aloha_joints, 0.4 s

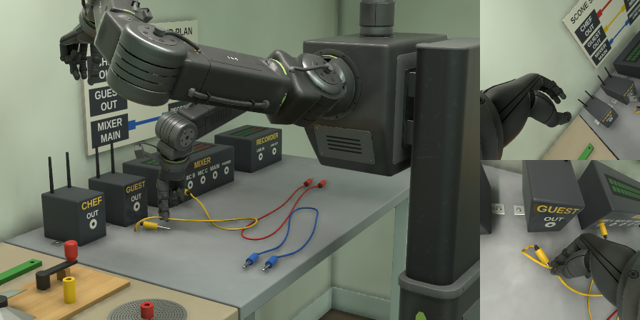R joints 83 -6 -106 72 70 -80 127, 491 122 32, -20 28 -94, 72 -61 -34, 0, tips 12 31 106, 19 40 105, 7 41 107, -8 33 50, -18 33 45. L joints 137 76 -112 115 87 -65 31, 503 314 361, 17 -3 -98, -97 18 -17, 25, tips 13 -21 104, 20 -58 106, 5 -58 105, -9 -34 55, -18 -33 50. Torso joints 760. Base. Camera -542 1202 533, 59 -77 -25, -80 -60 -1
[2.387, 1.324, -1.954, 2.002, 1.512, -1.143, 0.539, 0.31, 0.013, -0.021, 0.104, 0.020, -0.058, 0.106, 0.005, -0.058, 0.105, -0.009, -0.034, 0.055, -0.018, -0.033, 0.050, 1.445, -0.109, -1.846, 1.263, 1.226, -1.389, 2.214, 0.00, 0.012, 0.031, 0.106, 0.019, 0.040, 0.105, 0.007, 0.041, 0.107, -0.008, 0.033, 0.050, -0.018, 0.033, 0.045, 0.760, 0.000, 0.000, 0.000]

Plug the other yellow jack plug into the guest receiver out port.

[2.387, 1.323, -1.954, 2.003, 1.511, -1.143, 0.540, 0.30, 0.013, -0.021, 0.104, 0.021, -0.058, 0.106, 0.005, -0.058, 0.105, -0.009, -0.034, 0.055, -0.018, -0.033, 0.049, 1.380, -0.159, -1.731, 1.195, 1.346, -1.351, 2.084, 0.00, 0.014, 0.049, 0.099, 0.018, 0.035, 0.103, 0.004, 0.032, 0.101, -0.008, 0.034, 0.048, -0.018, 0.034, 0.044, 0.760, 0.000, 0.000, 0.000]
